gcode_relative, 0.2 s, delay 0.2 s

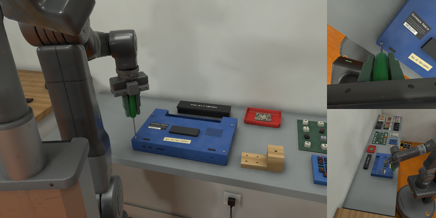R 387 -64 966, 0 0 -100, 39 -92 0, 24. Base. Camera -486 -192 1438, 88 3 -47, 0 -100 -5

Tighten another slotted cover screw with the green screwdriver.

G91 G1 X0.3 Y-0.3 Z0.9 A0.0 B-0.1 C-24.2 S0.0
